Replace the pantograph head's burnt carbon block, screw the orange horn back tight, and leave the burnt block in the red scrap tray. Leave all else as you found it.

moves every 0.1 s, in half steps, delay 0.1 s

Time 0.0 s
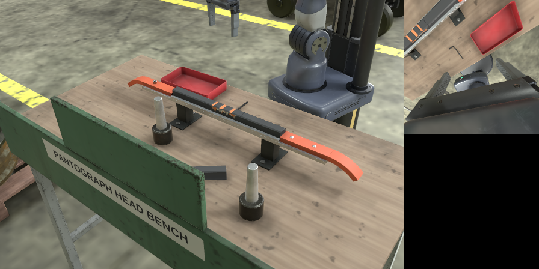C536 R509621556500600499446500584110e587556590

hold
E510501
E535505
E567509
E593512
E601513
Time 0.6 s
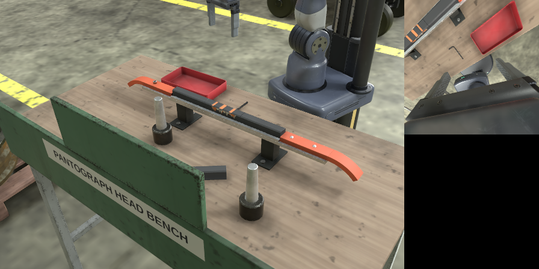C536 R509621556500600499446500584110e587556590

E588512
E558508
hold
hold
hold
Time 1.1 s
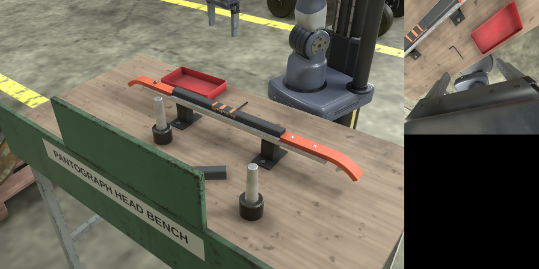C536 R509621556500600499446500584110e587556590

hold
hold
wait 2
B501505509
B503514525
B504525542
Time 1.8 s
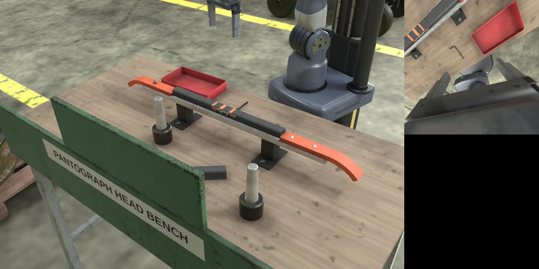C536 R510621553500600499444501583110e587556589

B505532554
B505536560
B505536561
B505531554
B504523541
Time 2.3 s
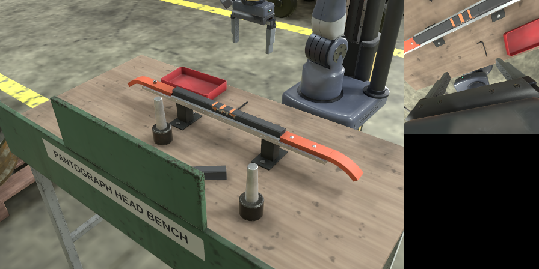C536 R531621518500600499428500570110e597556572

B502513523
hold
hold
hold
hold
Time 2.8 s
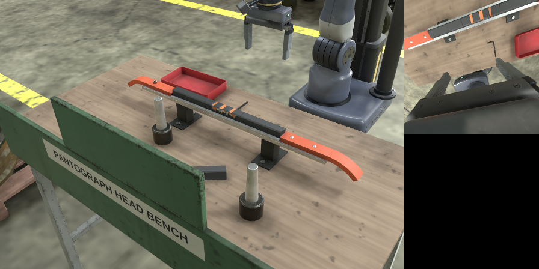C536 R537621510500600499424500565110e602556565

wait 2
E498500
E484502
E455507
E421512
E394516
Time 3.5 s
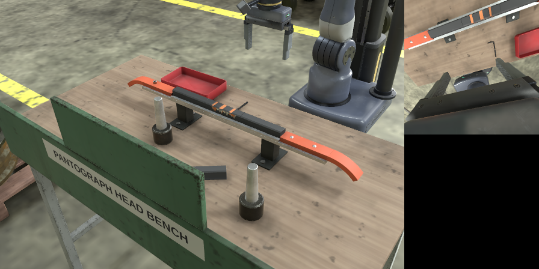C536 R537621510500600499424500565110e602556565

E383517
E390516
E416512
E450507
hold
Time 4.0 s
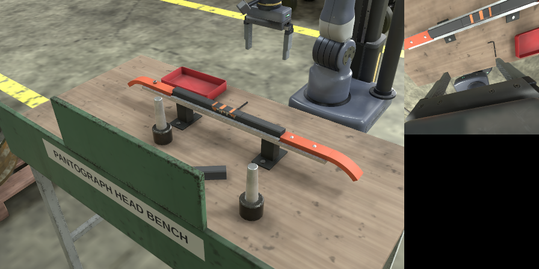C536 R537621510500600499424500565110e602556565

hold
hold
hold
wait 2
R497506503500512500460
R494514509500526500460
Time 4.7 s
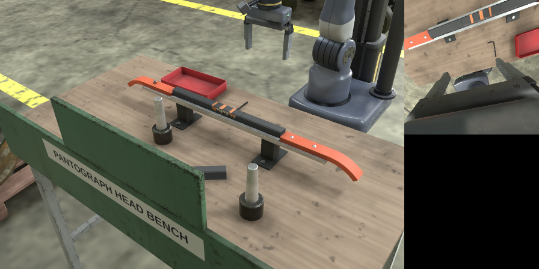C536 R537621510500600499424500565110e602556565

R488528514500548500460
R485542521500568500460
R480552524500586500460
R477558527500600502460
R476562529500604502460
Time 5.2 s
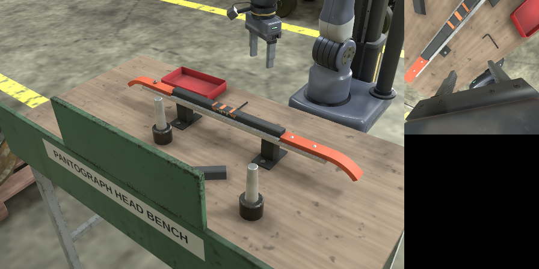C536 R534630514500600499467501595072e601556564

R478560530500604500460
R477560527500604500500
R477560527502604500500
R476560529502604500500
R476562529500604502500
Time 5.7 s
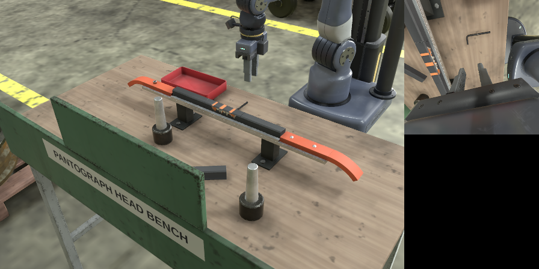C536 R527647522500600500562500579027e595556561

R476562529500604502500
R479560528500604500500
R479560528500606500500
R479558528501602502500
R480550524501588502500
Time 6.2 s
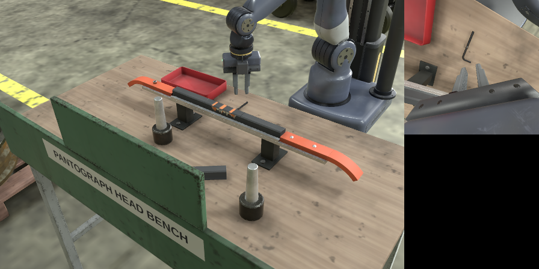C536 R521665530501600500600499490023e585558558

R483540518500572500500
R490526514500550500500
R496514509500528500500
R497506503500512502500
R498504501500506502500
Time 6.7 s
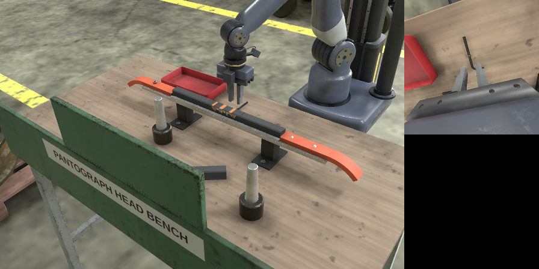C536 R517674535501600500577499436023e577560556

hold
hold
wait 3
R502508500
R502520500
R502530500
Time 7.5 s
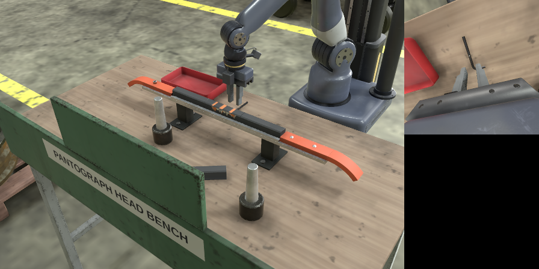C536 R517676535500600500575500434023e576560556

R502536500500498498493
R502530500
R502522500500500500500
R502512500
R500508500
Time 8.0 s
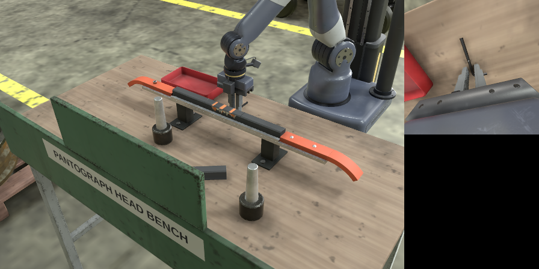C536 R517683535501600500576500435016e571563554

hold
hold
R500502500500500500485
R500500500
hold
hold
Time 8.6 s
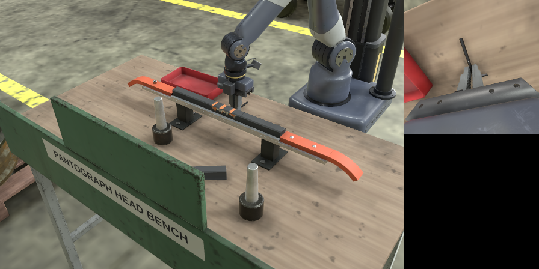C536 R517684535500600500576500435007e570563554

hold
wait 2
R500494500
R500488500
R498476501500498502500
R491464504501492502500
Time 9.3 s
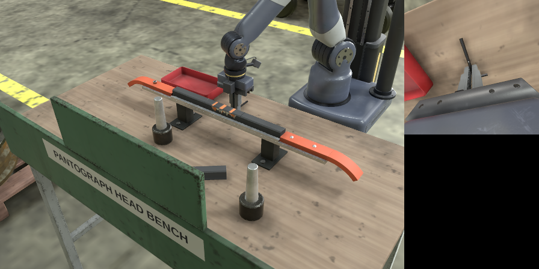C536 R517683535500600500576500435006e571562554

R476456506506482508500
R456450510511468515500
R435448515513452524500
R417448519513440530500
R407448516510432535500
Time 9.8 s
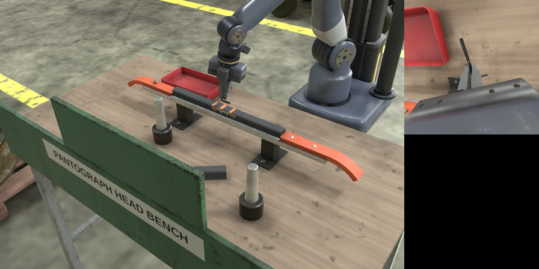C536 R505670537485599506591516461006e577560556

R402446515507430539500
R402446513502434540500
R407448510497440538500
R404448511494456540500
R398448514492474541500
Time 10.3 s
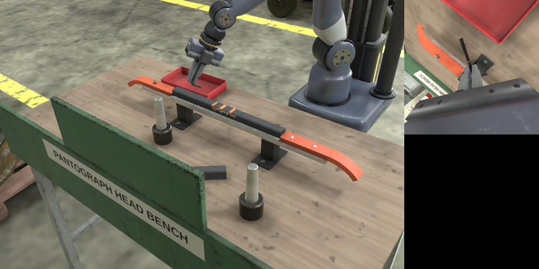C536 R479655541451586489585550517006e579559561

R404460513490486539500
R415476512489492534500
R425486510490494533500
R432490510491494529500
R442496510492496525500
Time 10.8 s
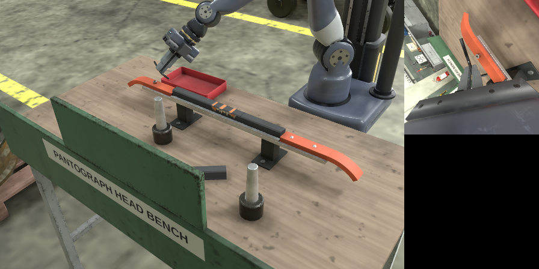C536 R454647545427564476561577520006e569562563

R449498508493496521500
R462496505494498517500
R474496504497498512500
R487496503498498508500
R494498500
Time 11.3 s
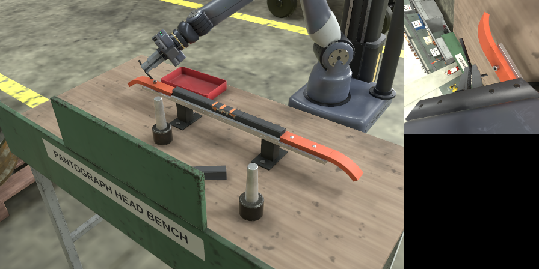C536 R443647547419551471548586517006e560567565

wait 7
R502498500
hold
R502498500
hold
hold
R501502502
R499506504
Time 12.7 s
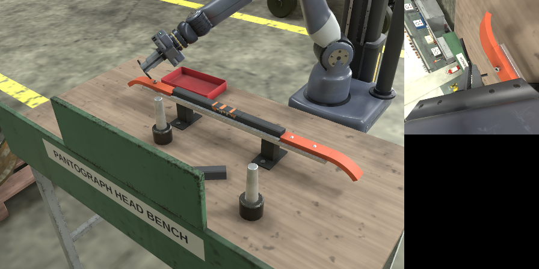C536 R443647547419550470547586517006e559567565

R499514506
R498520508
R502520509
R504514509
R510506509
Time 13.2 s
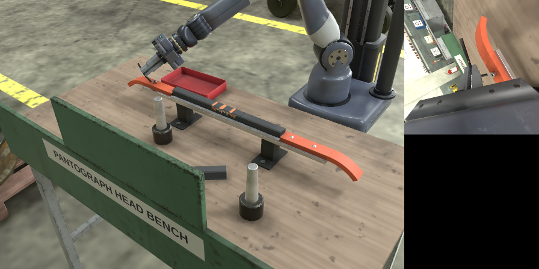C536 R443651548419550470547586517006e557568566

R515498506
R516494504
R517496504
R517498504
R516496504500500500500
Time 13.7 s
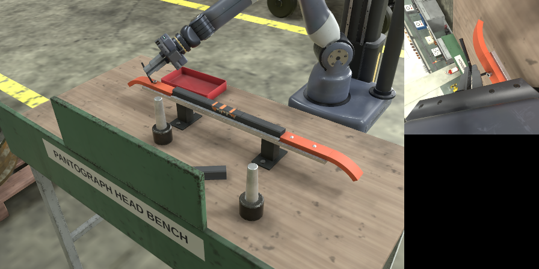C536 R445651550418550471547587517006e558567566

R512490503498500501500
R506486501497500503500
R506488501495500503500
R508490502495500505500
hold
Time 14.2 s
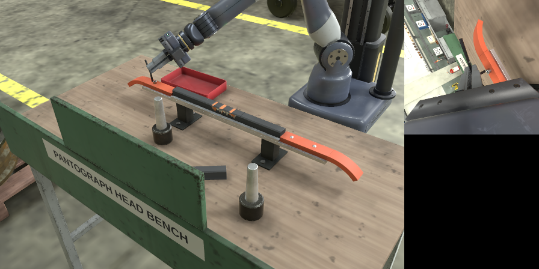C536 R447649551418548470545588515005e561566567

R501498502498500501500
R500498500
R500498500
hold
hold
hold
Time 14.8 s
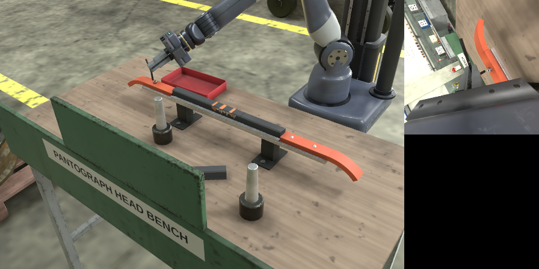C536 R448648551417546469544589513005e561566567

R506500501501500502500
R510502502501502504500
R508506502
R504508501500498502500
R500508500500492500500
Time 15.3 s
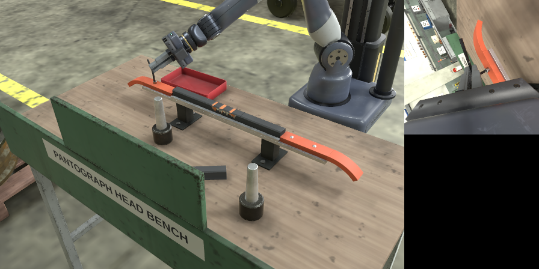C536 R449649551416544469542590513005e561566567

R498506501500486500500
R496506499500478500500
R497506497500474498500
R499506498502476499500
R498506500502482499500
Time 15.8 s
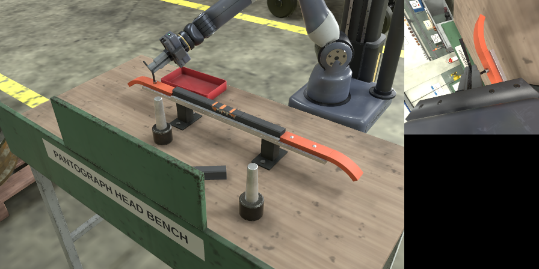C536 R448650551422543454539590519005e558568570

R500506500502490499500
hold
hold
R504506501502504499500
R506506501502510499500
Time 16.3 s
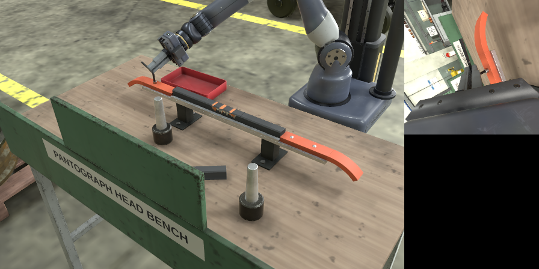C536 R448650551425543450537590522005e556569572

R508504502502520499500
R509504504502526499500
R507504504502528499500
R507504504500524498500
R504502501500506500500
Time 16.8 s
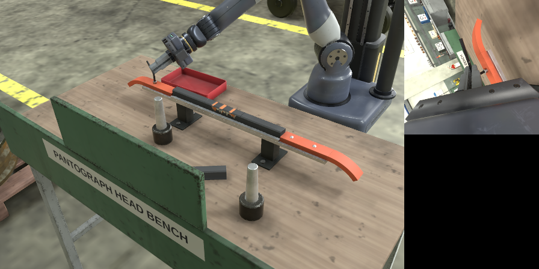C536 R449650551417543465541590515005e560567568

R500500500500486500500
R498498500500474498500
R496498499500472498500
R499498498502478500500
R498498500501484502500
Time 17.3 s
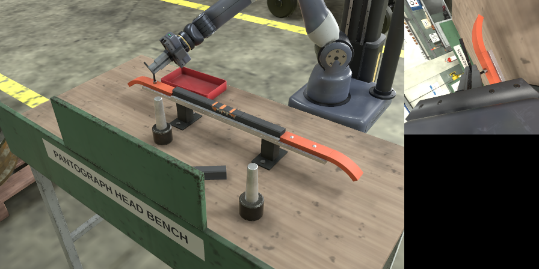C536 R449650551423544454539590520005e557568570

R500500500
R500500500500498500500
hold
hold
hold
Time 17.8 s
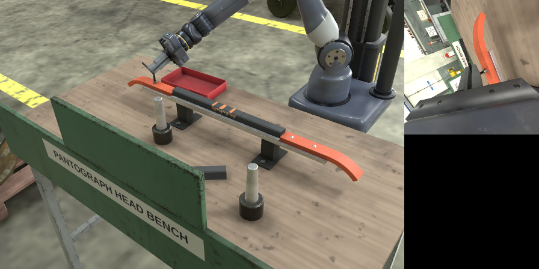C536 R448651551425544450538590522005e556569572

R502500500500498500500
R500502498500492500500
R499504498500486500500
R499504498500478500500
R497502495500472500500
R497502495502466500500
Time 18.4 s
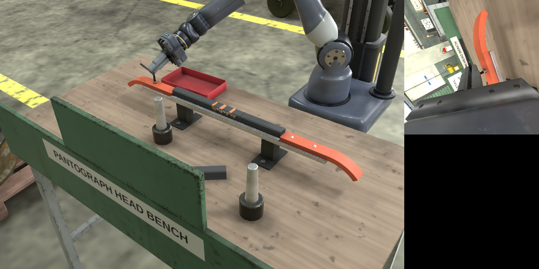C536 R448651551431544442535590526005e553571574

R496500493502458500500
R494500490500450500500
R495500488500444502500
R497500489500442502500
R497500489500442502500
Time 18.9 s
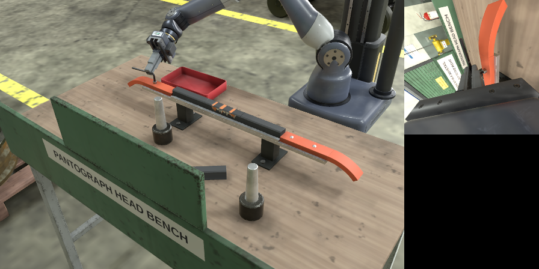C536 R447651549462544419521590539005e540582580

R497500489500442502500
R499500489500446502500
R500500492498460501500
R500500494500474502500
R501500496500488502500
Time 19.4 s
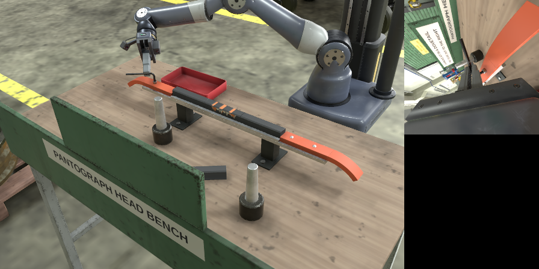C536 R446651546506544410500590544005e523605582

hold
hold
R500498500
R500496500
R500490500
R500484500
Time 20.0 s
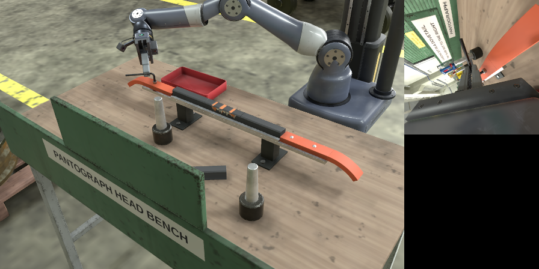C536 R446651546511544411498590544005e521608582

R500478500
R502476499502500500500
R515476498506498501500
R532480496514496503500
R565492496530492505500
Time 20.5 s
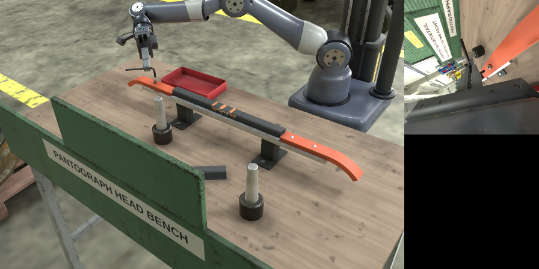C536 R448646545511547412496588546005e523605581

R598506494544486507500
R613514493551484511500
R614518495553484511500
R612520499550484513500
R610522498550484513500
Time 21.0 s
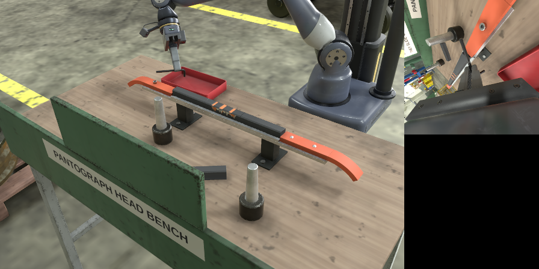C536 R475649544515579441482561577005e544578572

R605526499548484514500
R601532498546486515500
R595544499544486515500
R589556499542488514500
R574570500534490513500
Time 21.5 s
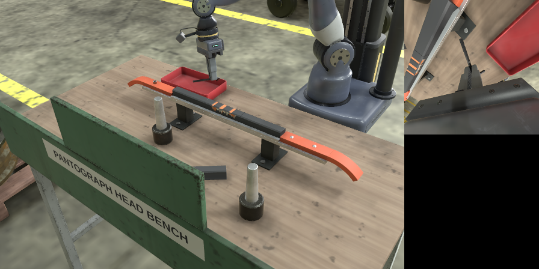C536 R502659543507598482465519592005e570562563

R560578500526492511500
R537572499517494506500
R516558500507498504500
R504544501
R502532500500500500500
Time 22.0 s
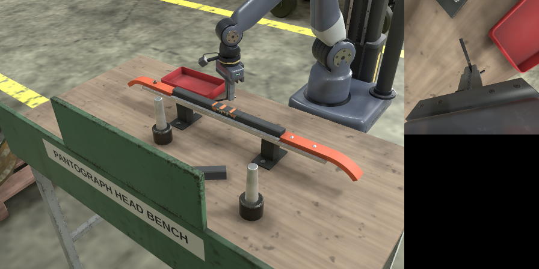C536 R513677543500600500460500592005e574561558

R502524500
R500518500
R502520500
R501522502
R500518502
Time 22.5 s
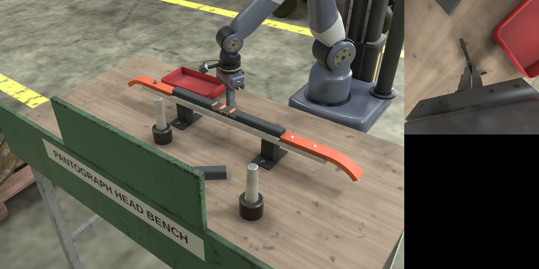C536 R513683543500600501460499592006e570562557

R500512500498500500514
hold
R500504500
hold
hold
hold
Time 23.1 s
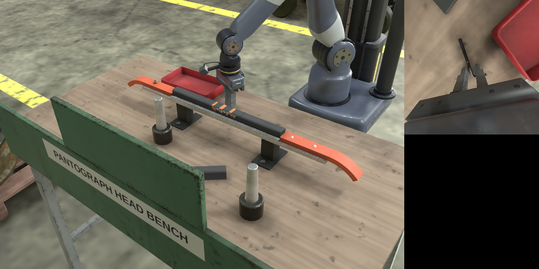C536 R513684543500600500460500592019e569563557

R501496496
R499484498500502500500
R490464500500516500500
R479450501500534500508
R460450502500562500500
R446452503500584500500
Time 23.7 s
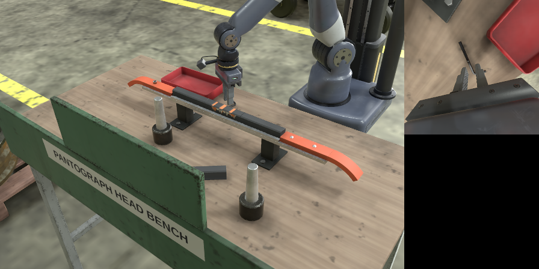C536 R511678543500600500472500596023e572562558

R437458503500596500500
R435462504500600500500
R435466504500600500500
R435468503502602500500
R435470503502602500500
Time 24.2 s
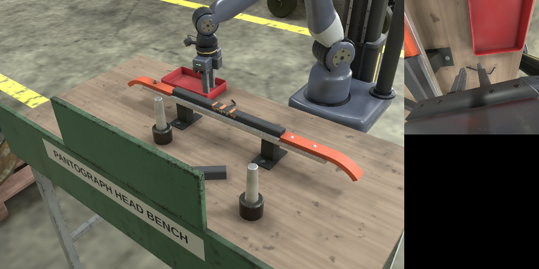C536 R494666544501600500557500582028e565564558

R435472503501600502500
R435472504501600502500
R435472504500600502500
R435474503500602502500
R435478503501602502500
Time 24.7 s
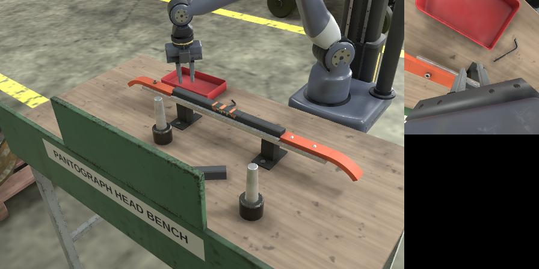C536 R476658545500600500600500501028e554570558

R437484503502600500500
R437490503500600500500
R439496504500596502500
R446500503501588502500
R460510502501564502500
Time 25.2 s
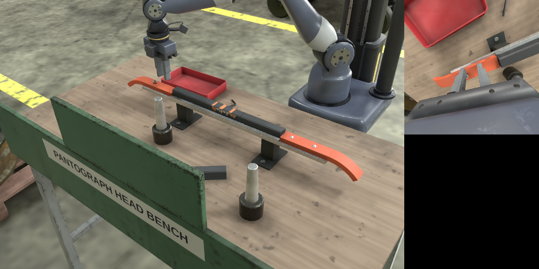C536 R458655546501600500559499419028e541581557

R477520501500538502500
R491520502500518500500
R500518502500504500500
R502512500
R502506499
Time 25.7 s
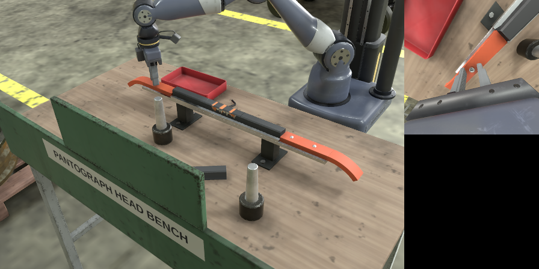C536 R452659546501600500528500404028e535587557

hold
R502504500
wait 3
R502500499500500500494
R500496498
hold
R502498500500500500478
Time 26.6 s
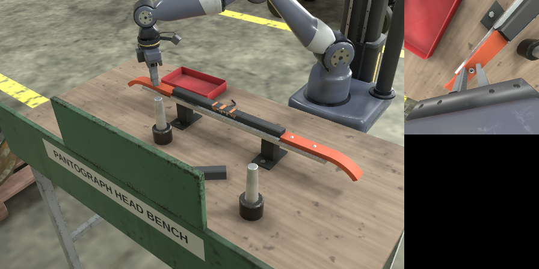C536 R452660546500600500528500404022e535587557

hold
hold
hold
R502498500500492500500
R502498500500452500500
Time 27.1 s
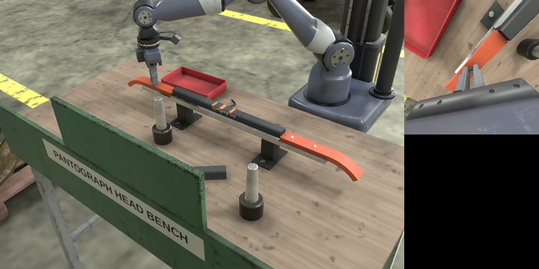C536 R452659546500600500528500404012e535587557

R502498500500410500500
R502498500500392500500
R502498500500390500500
R502498500500390500500
R502498500500388498500
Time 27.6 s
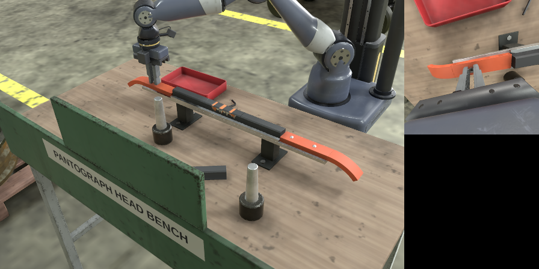C536 R452659546500600500587500451012e535586556

R502498500500388498500
R502498500499390498500
R502498500499388498500
R500498500500388498500
R500498500500388498500
